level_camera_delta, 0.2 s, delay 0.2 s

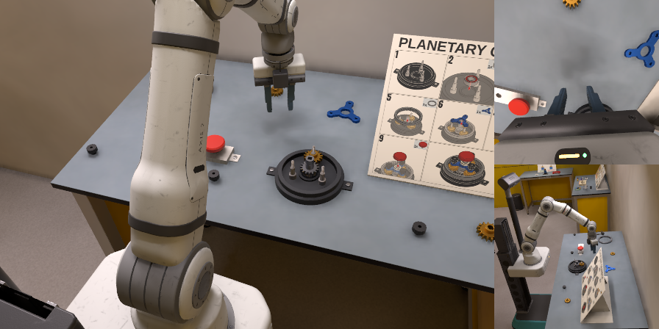R 32 620 828, 0 100 0, 100 0 5, 38. Camera 710, -5 70 71, 100 7 0

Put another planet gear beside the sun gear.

R479510591501517500500
